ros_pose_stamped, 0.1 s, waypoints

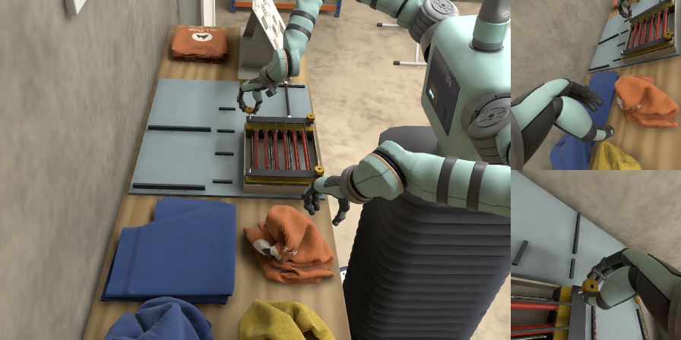R 527 -242 103, 0 0 -100, 86 -50 0, 18, tips 12 23 104, 20 54 105, 6 55 105. L 392 326 255, 0 -1 -100, -76 65 0, 35, tips 13 -15 105, 20 -62 106, 5 -63 106. Base. Camera 563 979 927, -4 -75 -66, -100 1 5
right_pose: {position: {x: 0.5272, y: -0.2417, z: 0.1028}, orientation: {x: 0.867, y: 0.498, z: 0.001, w: 0.001}}
right_gripper: {position: 0.0185}
right_thumb: {thumb_x: 0.0121, thumb_y: 0.0232, thumb_z: 0.1042}
right_index: {index_x: 0.0199, index_y: 0.0540, index_z: 0.1049}
right_middle: {middle_x: 0.0057, middle_y: 0.0546, middle_z: 0.1052}
left_pose: {position: {x: 0.3925, y: 0.3261, z: 0.2552}, orientation: {x: 0.420, y: -0.907, z: 0.002, w: 0.001}}
left_gripper: {position: 0.0348}
left_thumb: {thumb_x: 0.0129, thumb_y: -0.0155, thumb_z: 0.1046}
left_index: {index_x: 0.0204, index_y: -0.0625, index_z: 0.1055}
left_middle: {middle_x: 0.0051, middle_y: -0.0633, middle_z: 0.1056}
base: {forward: 0.0000, left: 0.0000, turn_left: 0.000}

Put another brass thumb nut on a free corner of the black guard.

right_pose: {position: {x: 0.5270, y: -0.2415, z: 0.1005}, orientation: {x: 0.867, y: 0.498, z: -0.003, w: 0.000}}
right_gripper: {position: 0.0035}
right_thumb: {thumb_x: 0.0131, thumb_y: 0.0382, thumb_z: 0.1002}
right_index: {index_x: 0.0188, index_y: 0.0479, index_z: 0.1031}
right_middle: {middle_x: 0.0055, middle_y: 0.0483, middle_z: 0.1030}
left_pose: {position: {x: 0.3927, y: 0.3256, z: 0.2553}, orientation: {x: 0.426, y: -0.905, z: 0.002, w: 0.001}}
left_gripper: {position: 0.0355}
left_thumb: {thumb_x: 0.0130, thumb_y: -0.0151, thumb_z: 0.1046}
left_index: {index_x: 0.0205, index_y: -0.0624, index_z: 0.1055}
left_middle: {middle_x: 0.0060, middle_y: -0.0636, middle_z: 0.1056}
